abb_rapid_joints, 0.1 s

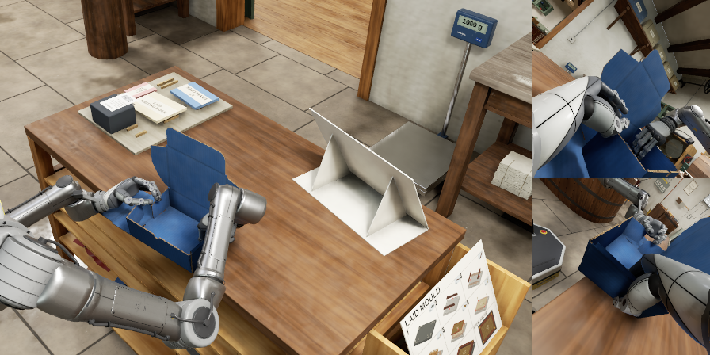R joints 37 25 -25 90 72 -92 -62, 621 -122 21, 7 1 -100, -24 97 -1, 6, tips 17 40 133, 25 63 135, 6 62 134, -11 60 132. L joints -1 13 -5 106 108 -33 -12, 573 98 91, 20 -98 3, -92 -20 -35, 7, tips 17 -42 133, 25 -66 135, 7 -66 135, -10 -70 132. Torso joints 795. Base. Camera -127 -976 1189, 58 52 -63, 69 -72 5
T_ROB_R: MoveAbsJ [37.1,24.8,-25.0,90.3,72.0,-91.5,-62.3], vmax, fine, tool0;
T_ROB_R: g_MoveTo 6.2;
T_ROB_R: Set_thumb [16.9,39.9,133.3];
T_ROB_R: Set_index [24.7,63.0,135.2];
T_ROB_R: Set_middle [6.4,61.6,133.9];
T_ROB_R: Set_ring [-11.1,59.8,131.5];
T_ROB_L: MoveAbsJ [-0.7,13.4,-5.4,105.6,108.2,-33.1,-11.8], vmax, fine, tool0;
T_ROB_L: g_MoveTo 7.4;
T_ROB_L: Set_thumb [17.3,-42.5,133.0];
T_ROB_L: Set_index [24.5,-66.1,135.2];
T_ROB_L: Set_middle [6.6,-66.0,134.8];
T_ROB_L: Set_ring [-10.0,-70.2,132.1];
Set_torso [794.5];
Set_base [0.0,0.0,0.0];

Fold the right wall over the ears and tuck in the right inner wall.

T_ROB_R: MoveAbsJ [37.1,24.8,-25.1,90.0,72.0,-91.5,-62.5], vmax, fine, tool0;
T_ROB_R: g_MoveTo 0.0;
T_ROB_R: Set_thumb [13.9,43.9,132.3];
T_ROB_R: Set_index [24.7,60.0,134.0];
T_ROB_R: Set_middle [6.3,60.0,133.2];
T_ROB_R: Set_ring [-11.1,58.5,130.8];
T_ROB_L: MoveAbsJ [-0.8,12.9,-5.2,104.9,108.6,-33.5,-12.5], vmax, fine, tool0;
T_ROB_L: g_MoveTo 13.8;
T_ROB_L: Set_thumb [16.1,-35.6,134.4];
T_ROB_L: Set_index [24.5,-66.2,135.2];
T_ROB_L: Set_middle [6.6,-66.1,134.8];
T_ROB_L: Set_ring [-11.5,-67.5,131.5];
